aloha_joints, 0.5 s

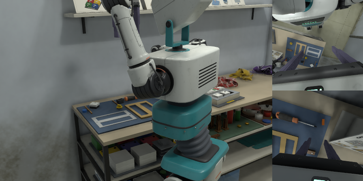R joints 98 63 -106 69 -83 83 22, 504 -503 88, 0 0 -100, -30 -96 0, 59. L joints 162 9 -113 70 -21 109 -122, 302 37 518, 0 0 -100, 0 100 0, 128. Torso joints 392. Base. Camera -462 960 634, 59 -75 -31, -79 -61 -4
[2.833, 0.150, -1.972, 1.220, -0.365, 1.911, -2.121, 1.00, 1.704, 1.106, -1.846, 1.208, -1.456, 1.448, 0.388, 0.46, 0.392, 0.000, 0.000, 0.000]

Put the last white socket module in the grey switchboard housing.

[2.832, 0.152, -1.973, 1.222, -0.366, 1.910, -2.122, 1.00, 1.705, 1.109, -1.845, 1.215, -1.459, 1.446, 0.389, 0.46, 0.392, 0.000, 0.000, 0.038]
